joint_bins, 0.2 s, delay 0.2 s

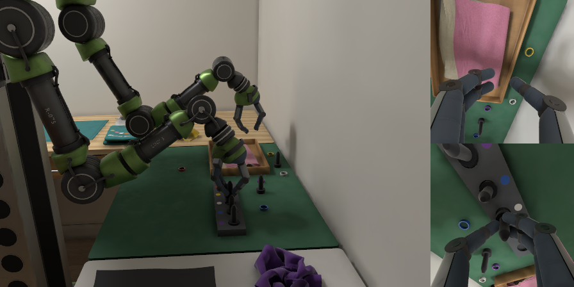R joints -10 7 117 -17 -87 -151, 537 -166 62, 3 8 -100, -92 39 1, 5, tips 0 -12 145, 12 9 146, -12 11 146. L joints -5 21 107 -10 -82 -168, 640 192 127, 12 0 -99, 98 16 12, 23, tips 0 20 145, 12 -19 146, -12 -20 146. Torso joints 554. Base. Camera 465 -1064 509, 3 94 -33, 100 -4 -2

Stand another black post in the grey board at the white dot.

128 127 127 128 130 128 0 128 128 128 128 128 128 128 128 128 128 128 128 128 128 128 47 128 128 128 128 128 128 128 128 128 128 128 128 128
